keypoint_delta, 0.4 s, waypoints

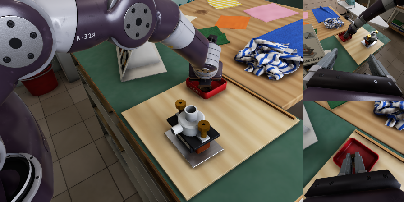R 123 466 628, 12 77 63, 98 1 -20, 14. L -214 246 605, 82 56 -14, -23 8 -97, 94. Base. Camera 1393, -9 65 76, 99 14 0

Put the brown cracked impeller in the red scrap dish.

R500500500475500505526501495 L500500500 B500500500
